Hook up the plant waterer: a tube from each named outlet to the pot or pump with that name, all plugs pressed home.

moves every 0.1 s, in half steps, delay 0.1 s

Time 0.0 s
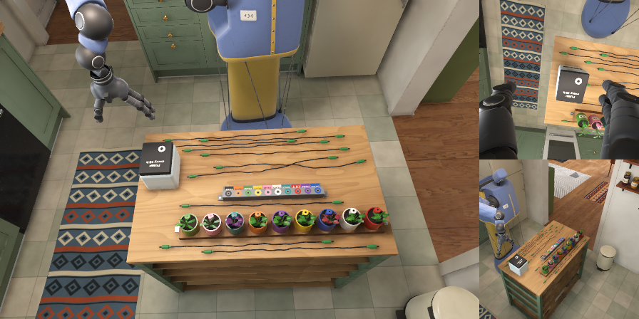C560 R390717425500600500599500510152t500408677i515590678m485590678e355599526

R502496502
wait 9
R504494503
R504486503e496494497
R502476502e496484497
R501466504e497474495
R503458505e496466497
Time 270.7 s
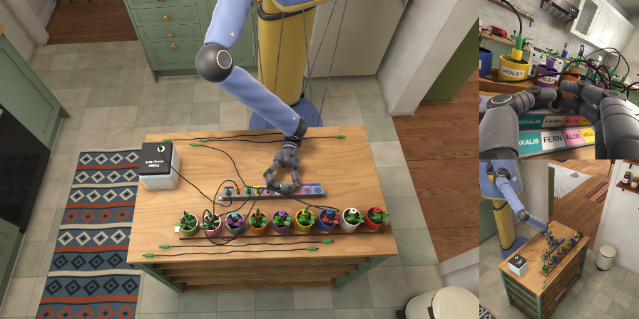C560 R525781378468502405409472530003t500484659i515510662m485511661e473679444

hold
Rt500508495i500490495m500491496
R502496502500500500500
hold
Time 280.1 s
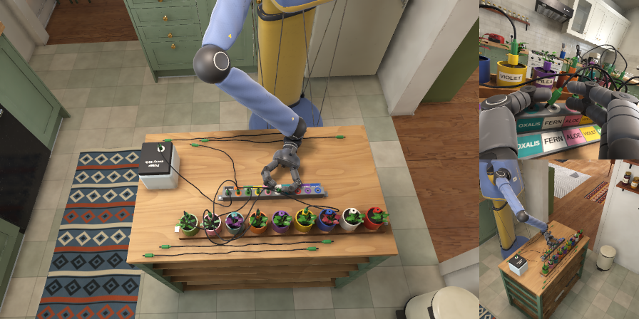C560 R524780378465504406407484534023t500476659i515522660m485522660e468679447

R500496502514510474500
R502496502512510473500
R502496500512510473500
R502496500514510474500
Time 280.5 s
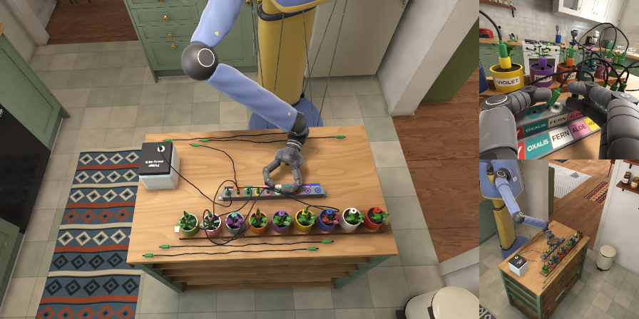C560 R524780378460521411409499541023t500476659i515522660m485522660e457682452

R502496500514510472500
R502498502512510471500
R502496502510508475500
R502496500506504485500
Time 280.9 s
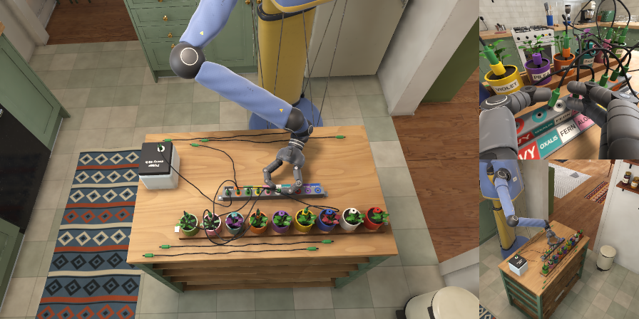C560 R524781378459539418414513549023t500476659i515522660m485522660e446691463

hold
hold
hold
hold
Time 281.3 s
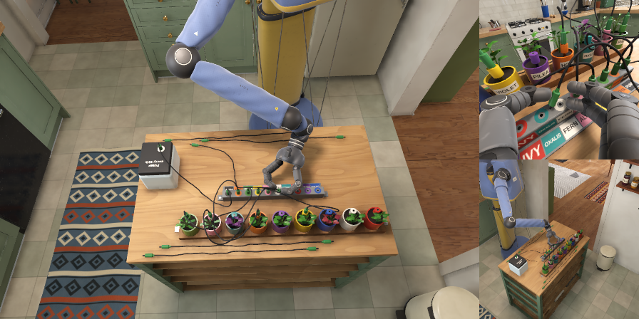C560 R524781377460542419415516550023t500476659i515522660m485522660e445691464

hold
R501494504
R501494504
hold
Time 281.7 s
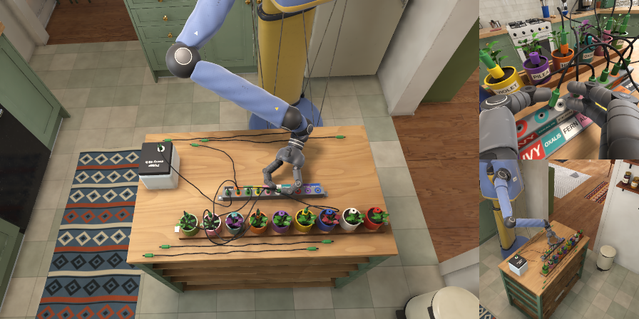C560 R523781377460542419415516550023t500476659i515522660m485522660e445691464

hold
Rt500503500i500496500m500496500
Rt500504500i500495500m500495500
Ri500495500m500495500
Rt500504500i500495500m500495500
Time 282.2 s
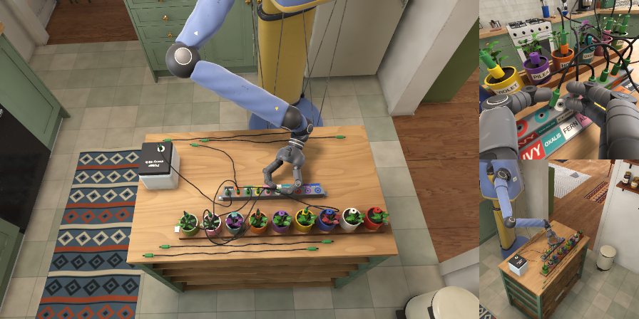C560 R524781377460542419415516550017t500479659i515519660m485519660e445691464

Rt500503500i500495500m500495500
Rt500504500i500495500m500495500
Rt500504500i500495500m500495500
Rt500499499i500494499m500495500
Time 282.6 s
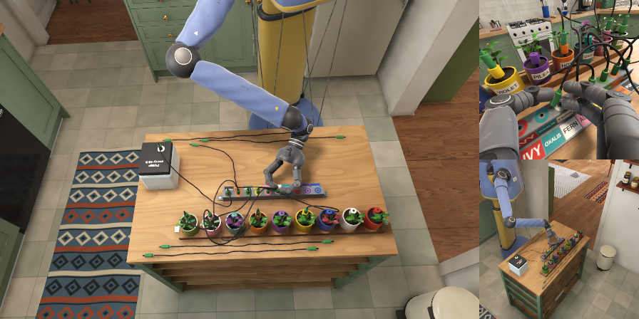C560 R524781377460542419415516550009t500482659i515514661m485514660e445691464

Rt500498499i500494499m500495500
Ri500494499m500495500
Ri500494500m500495500
Ri500494500m500501500
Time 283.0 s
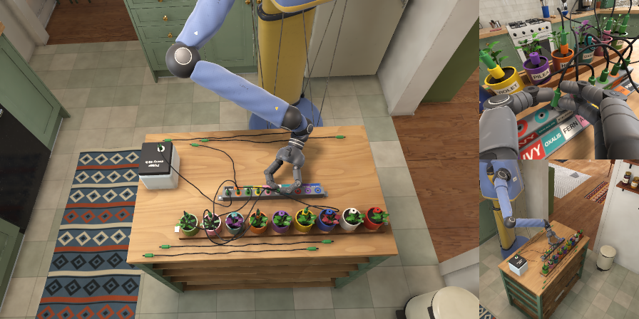C560 R524781377460542419415516550006t500480659i515509661m485508660e445691464

Ri500494499m500501500
Rt500506498i500497497m500497498
hold
R501494504t500506498i500498497
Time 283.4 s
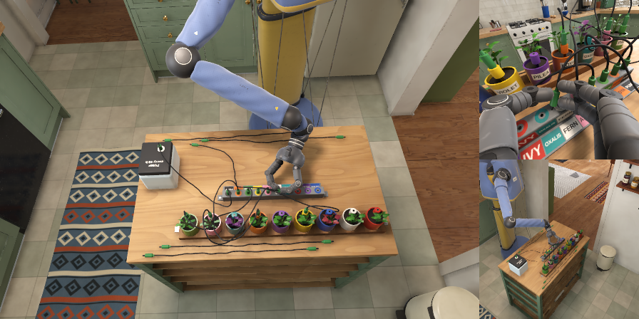C560 R524781377460542419415516550004t500480659i515507661m485508660e445691464

R501492504t500506498m500496498
Ri500496498m500495498
Rt500506497i500496497m500494497
Rt500507497i500495497
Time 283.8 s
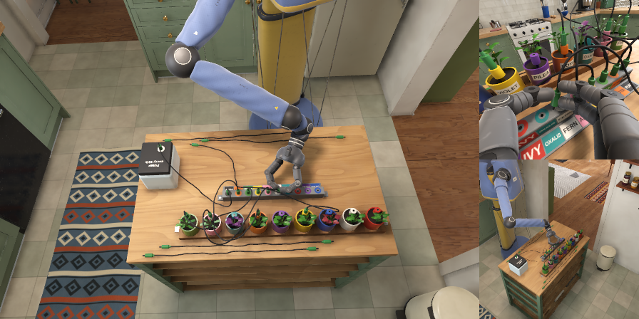C560 R524780378460542419415516550004t500481659i515507661m485509661e444691464

R502496502
Rt500508496i500494497m500492496
hold
hold
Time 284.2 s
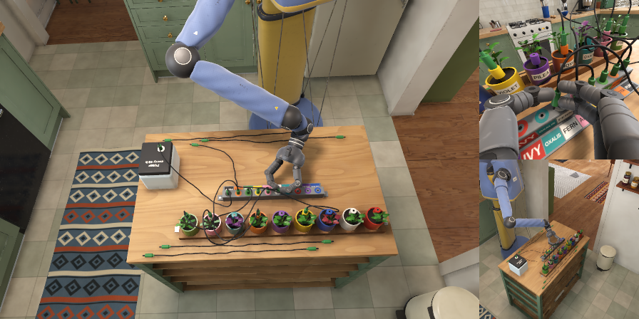C560 R524780378460542419415516550003t500482659i515507660m485509661e444691464

Rt500509495i500494496m500491495
R502494502
R502490502t500510495i500493496m500490495
R501488504495498505500
R503486507490494515500t500511494i500492495
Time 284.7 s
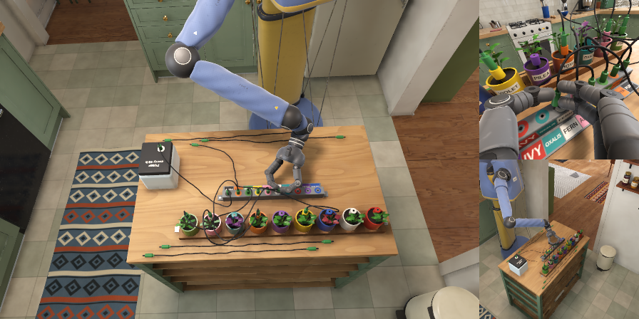C560 R524779377460541418415516550003t500482659i515506660m485509661e445690463

R503486505485492520500t500512494m500489494
R501488504482494524500
R501490504482494524500t500513493i500491495m500488493
R501494506482494524500
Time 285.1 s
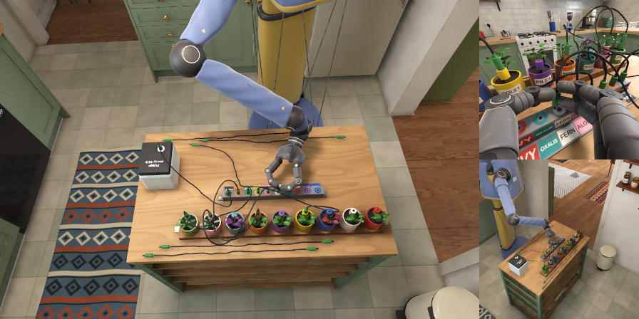C560 R524777378459525412410508544002t500483659i515506660m485509662e455681453

R499498506483494522500t500513492m500486492
R501500506483494522500t500514492i500490494
R501500506487496518500
R503498505495498509500t500515491m500485492
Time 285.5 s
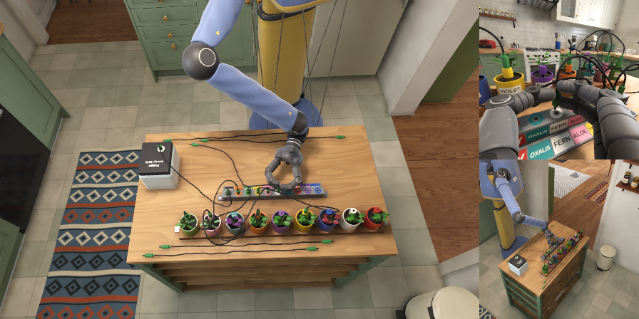C560 R524777379462507408408498538002t500483659i515505660m485509662e465680448

hold
Rt500516490i500489493m500484491
hold
hold
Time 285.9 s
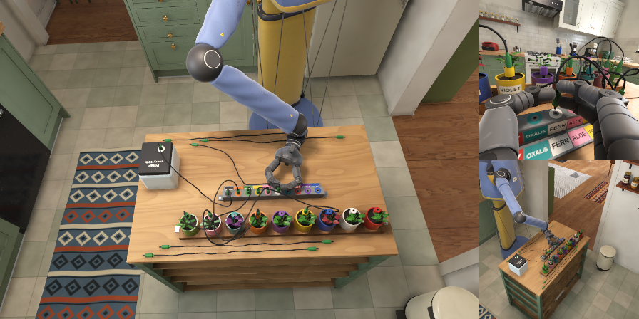C560 R524777379462505408407496538002t500483660i515505660m485509662e465680448

Rt500518489i500488492m500483490
hold
hold
Rt500519488i500487491m500482489
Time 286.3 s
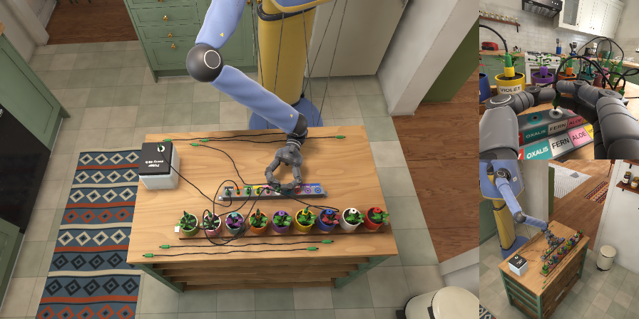C560 R524777379462505408408496538001t500483660i515504660m485509662e465680448

hold
hold
Rt500520487i500486491m500480489
hold
hold
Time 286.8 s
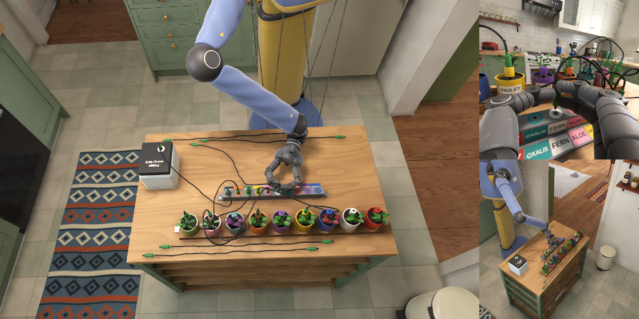C560 R524777379462505408408496538001t500483660i515504660m485509662e465680448

Rt500522486i500485490m500479487
hold
R499498504t500523485i500484489
R499502504497500504500t500523484m500478486
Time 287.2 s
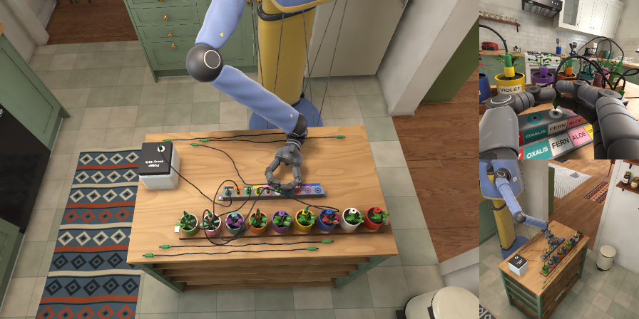C560 R524777379462505408408496538001t500483660i515504660m485509662e465681448

R499506506499500506500
R501508506t500524483i500483488m500477485
R501508504
R502508502
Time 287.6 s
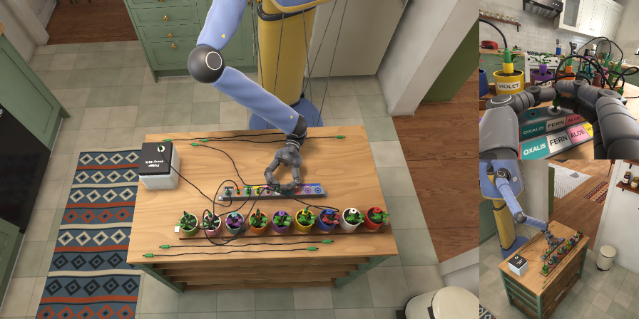C560 R524779379462504408408494538001t500483660i515504661m485509662e467682448

R502508502t500525482i500482487m500476485
hold
Rt500526481i500481486m500475484
hold
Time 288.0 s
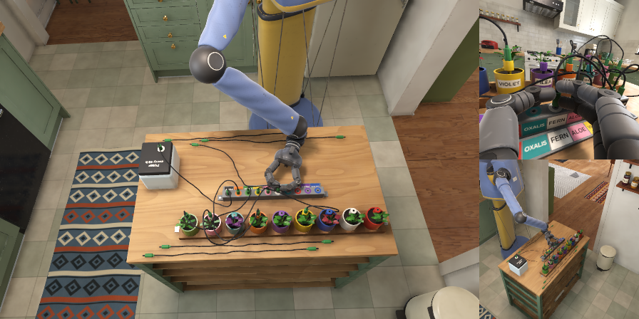C560 R524780379462504408408494538001t500483660i515503660m485509662e467683448

hold
R499498504
R499496504t500526482i500482487m500476485
Rt500520487i500489491m500483489
Rt500508495i500503497m500497495
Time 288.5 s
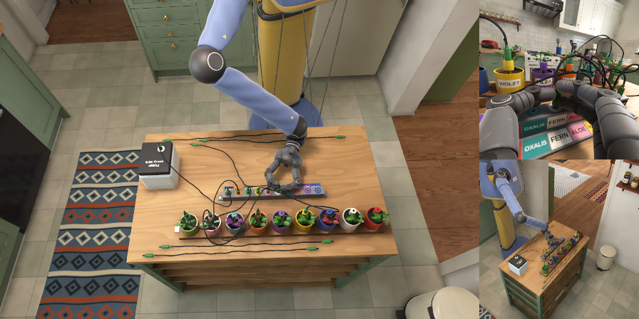C560 R524780379462504408408494538000t500483660i515503661m485509662e467683448

Rt500498498i500513499m500508497
Rt500497499i500514499m500509498
Rt500496499i500512499m500509498
Ri500506500m500505500
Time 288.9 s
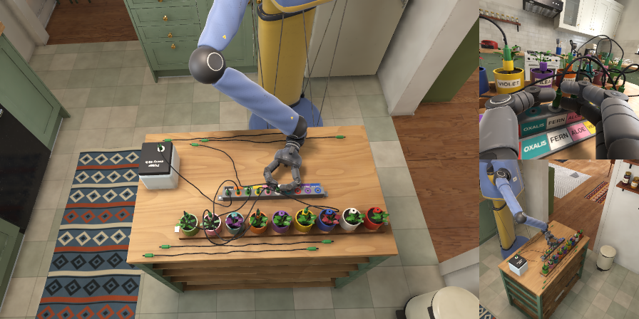C560 R523780379462504408408494538011t500482659i515516660m485516660e467683448

Rt500499500i500501500m500501500
R504496503498500500500i500499501
R504496499497500495500
R503498496493500489500
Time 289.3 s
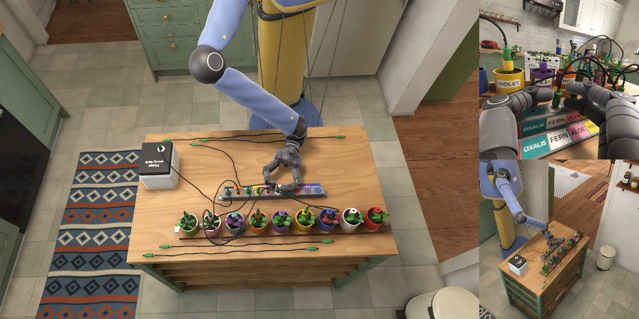C560 R524780379462504408408495538016t500480659i515519660m485518660e468683448

hold
hold
hold
hold
R499498504t500504500i500495500m500496501
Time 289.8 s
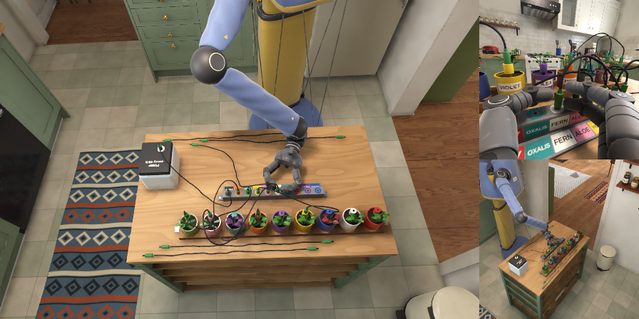C560 R524780378462503408407500538016t500480659i515519660m485518660e468682447

Rt500505500
R502498502i500495500m500495500
Rt500504500i500495500m500495500
Rt500498500i500495500m500499500
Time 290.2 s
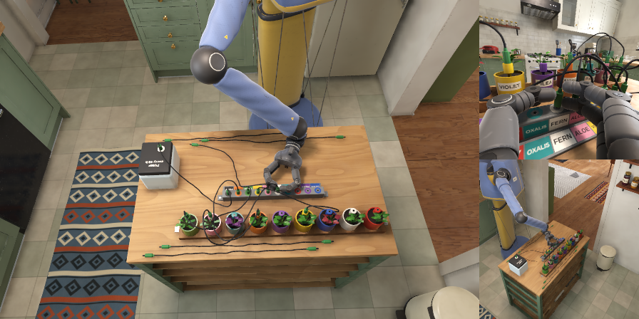C560 R524780378462503408407500538007t500484659i515513660m485515661e468682447

Ri500495500
Ri500494499m500500499
Ri500494499
Ri500494499
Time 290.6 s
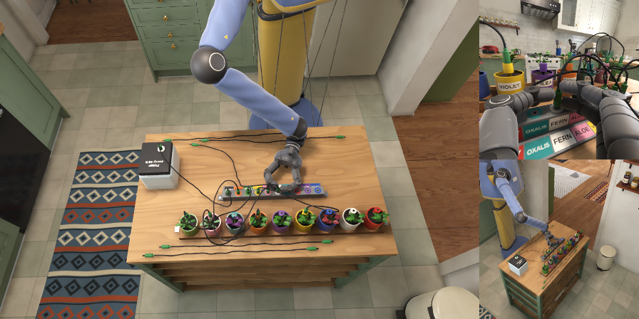C560 R524780378462503408407500538007t500481659i515508661m485514660e468682447

Rt500502499i500499499m500499499
Rt500505498i500498498m500497499
R501498504i500498498
R499500504m500497499
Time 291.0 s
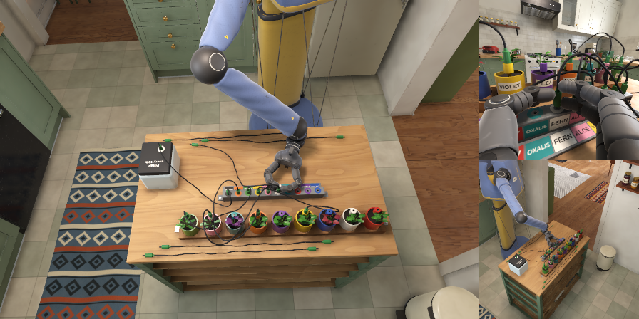C560 R524780378462503408407500538005t500483659i515508661m485513660e468682447

R500500502t500504498
hold
hold
R502498502
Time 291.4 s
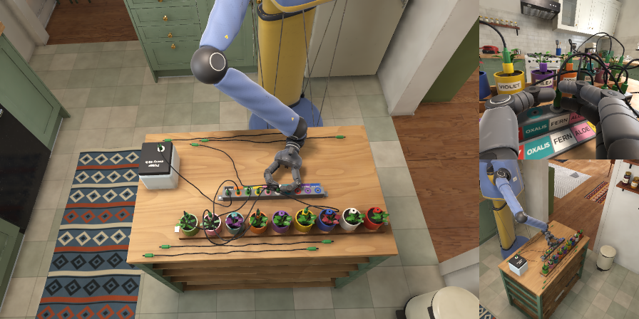C560 R524780378462503408407500538005t500483659i515508661m485513660e469682447

R501496504
hold
hold
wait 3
R502492502
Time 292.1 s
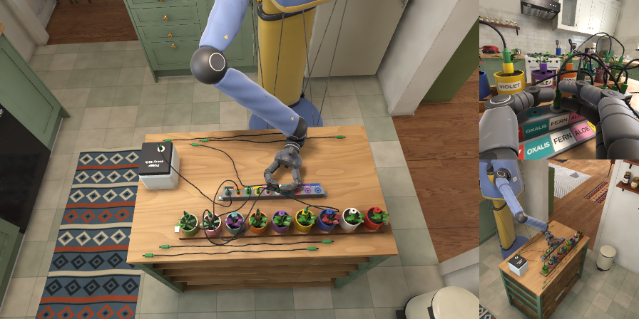C560 R524780379462503408407500538005t500483659i515508661m485513660e468682447

R502486502
R500480502i500496498
R500480502t500504499
R502486502t500504498m500497499
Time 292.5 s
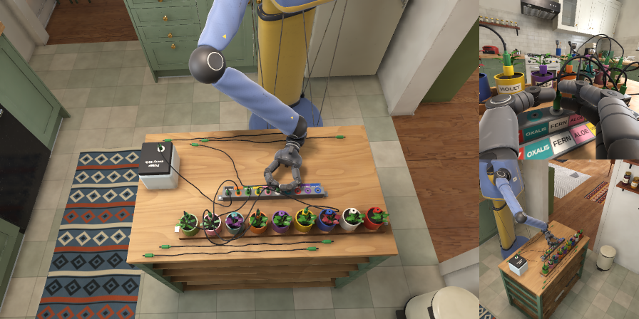C560 R523778378462503408407500538002t500484658i515506660m485512659e467681448

R504492503t500504498
Ri500497499
Rt500504499
Rt500504498m500497499
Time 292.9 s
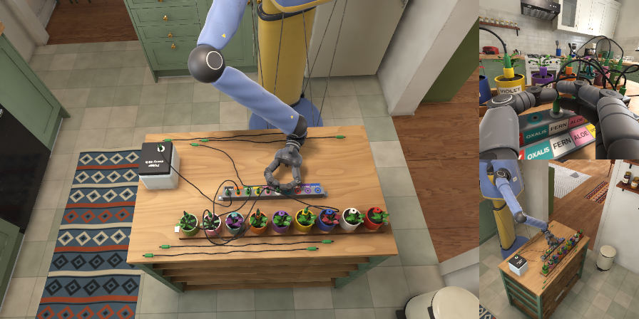C560 R524777378462503408407500538000t500485658i515504659m485511659e467681448

Rt500501499i500502500m500499500
Rt500497499i500509500m500504500
Rt500494500i500514500m500507500
Rt500494501m500508501
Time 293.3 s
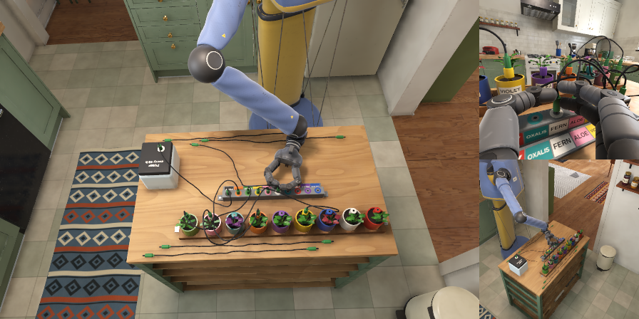C560 R524777378462503408407500538006t500483658i515511659m485514659e467681448

Rt500496501m500505501
hold
hold
hold
R502506502
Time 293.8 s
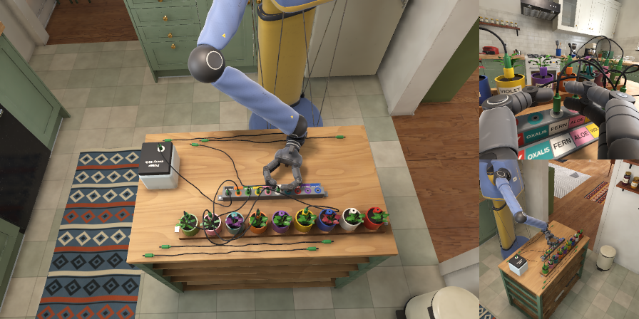C560 R524777378462503408407500538017t500479659i515519660m485519660e467681448

R502516500
hold
R500500502
hold
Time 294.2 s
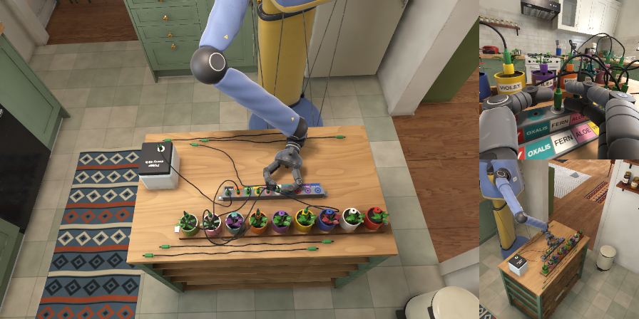C560 R524780378462503408407500538017t500479659i515519660m485519660e468682447

Rt500506500i500495500m500495500
hold
Rt500506500m500495500
Rt500504500i500495500m500495500
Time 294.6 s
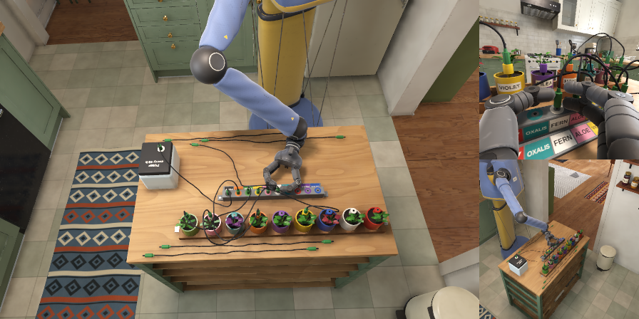C560 R524780378462503408407500538008t500484659i515515660m485515660e468682447

Rt500498500m500500499
Ri500495500m500500499
Ri500495500
Rt500501499i500501500m500499499
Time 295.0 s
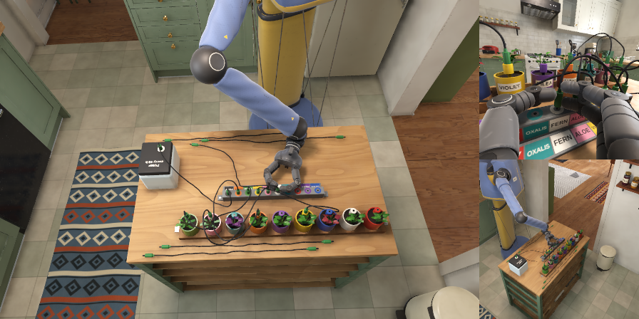C560 R524780378462503408407500538007t500483659i515510660m485515660e468682447

Rt500505498i500499499m500496499
hold
Rm500497499
hold
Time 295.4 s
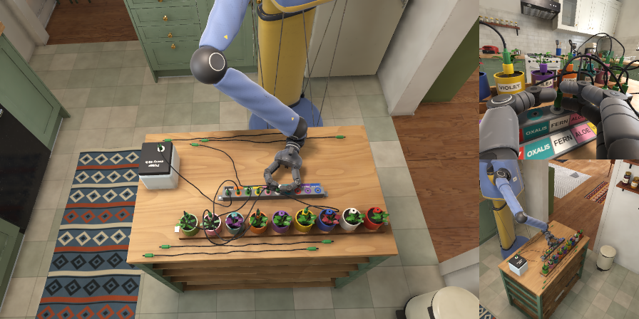C560 R524780378462503408407500538004t500485658i515510660m485514660e468682447

Ri500498499m500497499
Rt500504499m500496499
Rt500504498i500497498m500496498
Rt500505497m500495498
Rt500505497i500496498
Rt500506497
Ri500495498m500494498
Rt500507496m500494497
Ri500494497m500493497
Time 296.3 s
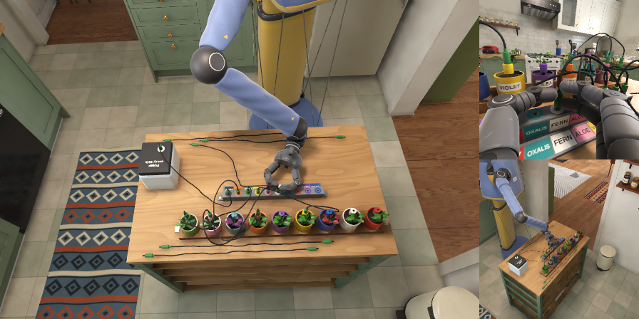C560 R524780378462503408407500538003t500486659i515509660m485514660e468682447

Rt500508496
Rm500492496
Rt500509495i500494496
Ri500493496m500491496
Rt500510494
Ri500492496
Rt500511494
Ri500492495m500490495
Rt500511493
Rt500507495i500496496m500493496
Rt500499498i500505499m500501499
Rt500494500i500510500m500505500
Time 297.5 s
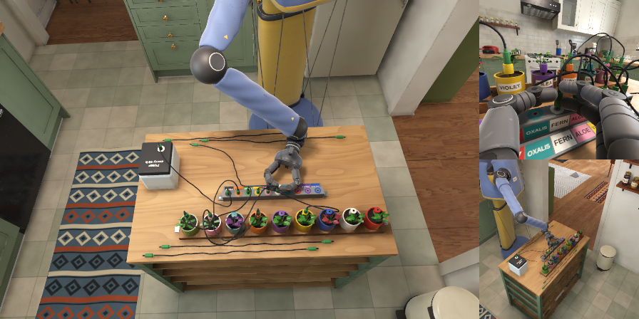C560 R524780378462503408407500538003t500486659i515509660m485513660e468682447

Rt500493500i500510500m500506500
Rt500493501i500508501m500506500
Rt500497500m500503500
Ri500501500
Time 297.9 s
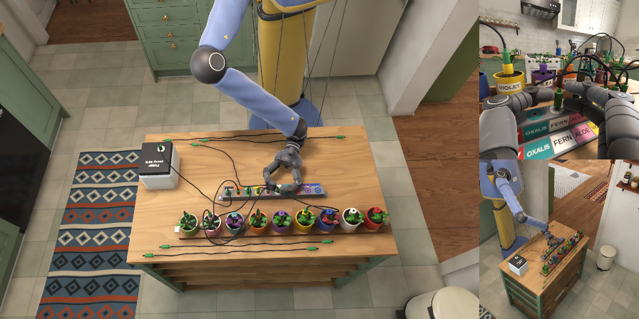C560 R524780378462503408407500538018t500479658i515519660m485519660e468682447

R502498502502500498500t500501500
R498500500511500492500
R496498497520500487500
R498496500516500490500
